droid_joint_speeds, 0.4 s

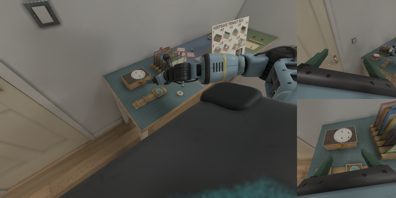R joints 94 76 -91 122 -152 44 66, 537 -341 111, 76 11 -64, 15 -99 1, 88. L joints 49 64 55 123 -77 85 -16, 338 433 551, 87 -48 -7, -47 -79 -39, 110. Torso joints 433. Base. Head -34 53. Camera 161 -42 533, 50 -34 -80, -56 -83 0

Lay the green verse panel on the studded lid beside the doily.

[-0.06, 0.20, -0.19, 0.32, -0.06, 0.28, 0.25, 0.20, -0.01, -0.01, 0.00, 0.01, -0.01, 0.00, 0.00, 0.00, 0.003, 0.000, 0.000, 0.000, 0.00, 0.00]
